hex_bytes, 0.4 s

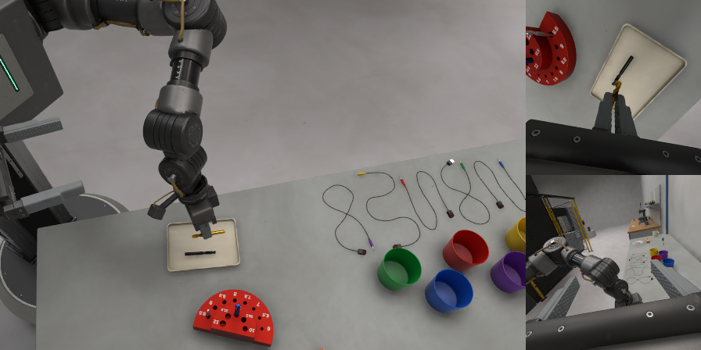R -237 502 342, 88 7 47, 47 1 -88, 110. L -51 867 404, 20 95 -23, -39 29 88, 7. Camera 958, 8 84 54, 100 -9 0

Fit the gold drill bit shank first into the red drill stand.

8008008008008008000007B865E7E6965A5158EFF3
